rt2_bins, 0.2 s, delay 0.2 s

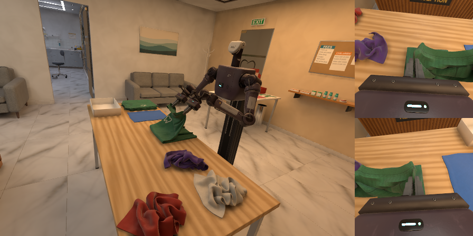R 568 -91 1010, 77 0 -64, 0 -100 -1, 5. L 570 85 1008, 76 0 -64, -1 -100 0, 4. Base. Camera 1233 1059 1423, -50 -79 -36, -86 49 11

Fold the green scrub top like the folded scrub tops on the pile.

0 128 128 128 128 128 128 255 128 128 128 128 128 128 253 124 128 128
